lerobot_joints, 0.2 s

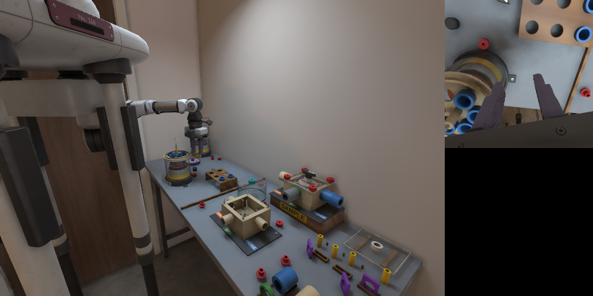R joints -27 96 82 125 81 93 110, 554 -230 176, 0 0 -100, -48 -87 0, 38. Torso joints 672. Base. Camera -359 -486 491, 94 13 -31, 13 -99 -2
{"j1.pos": -26.9, "j2.pos": 96.3, "j3.pos": 82.3, "j4.pos": 125.1, "j5.pos": 80.5, "j6.pos": 92.6, "j7.pos": 110.1, "grip.pos": 35, "t1.pos": 672.4, "forward.pos": 0.0, "left.pos": 0.0, "turn_left.pos": 0.0}

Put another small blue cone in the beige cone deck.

{"j1.pos": -17.9, "j2.pos": 96.1, "j3.pos": 86.1, "j4.pos": 122.2, "j5.pos": 82.8, "j6.pos": 90.0, "j7.pos": 98.5, "grip.pos": 35, "t1.pos": 672.4, "forward.pos": 0.0, "left.pos": 0.0, "turn_left.pos": 0.0}
